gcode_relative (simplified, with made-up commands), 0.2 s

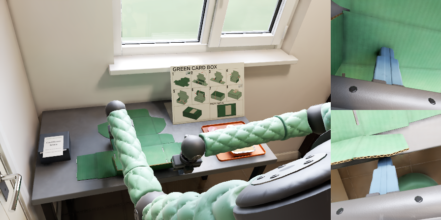R 603 -49 38, 26 -7 -96, -28 -96 0, 0. L 873 80 15, -2 -21 -98, -27 -94 21, 0. Base. Camera 60 447 926, 64 -45 -62, -51 -85 9

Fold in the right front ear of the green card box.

T1 G91 G1 X8.7 Y-14.9 Z-4.4 A0.0 B0.0 C0.0 S0.4
T2 G91 G1 X0.0 Y0.0 Z0.0 A0.0 B0.0 C0.0 S0.4
